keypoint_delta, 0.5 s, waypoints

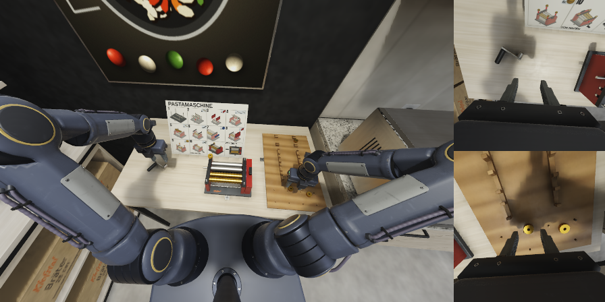R 320 688 277, 0 100 0, 97 0 -25, 46. L -310 592 370, 0 100 0, 100 0 -8, 46. Base. Head -3 55. Camera 1595, 0 82 57, 100 0 0

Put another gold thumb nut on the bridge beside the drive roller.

R498532501 L500500500500500500500500500 B500500500 E500500
